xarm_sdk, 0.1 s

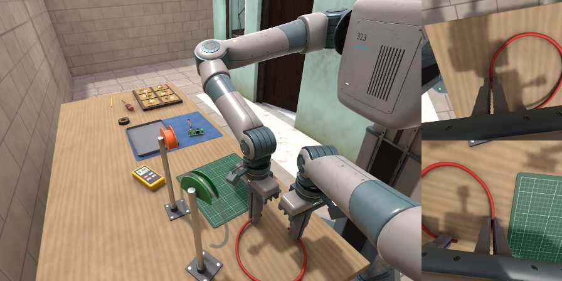R 470 69 25, -1 2 -100, 24 -97 -2, 6. L 386 155 26, 1 -7 -100, 98 19 0, 6. Camera 689 511 606, -18 -82 -54, -97 25 -5
right.set_servo_cartesian([470.2, 68.6, 25.1, -178.8, 0.4, 14.1])
right.set_gripper_position(42)
left.set_servo_cartesian([385.7, 155.0, 25.9, -179.9, 4.0, 101.2])
left.set_gripper_position(42)

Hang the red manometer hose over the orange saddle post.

right.set_servo_cartesian([473.9, 60.3, 75.2, -178.9, 0.4, 14.6])
right.set_gripper_position(1)
left.set_servo_cartesian([383.8, 157.0, 75.0, -179.8, 4.1, 96.7])
left.set_gripper_position(1)
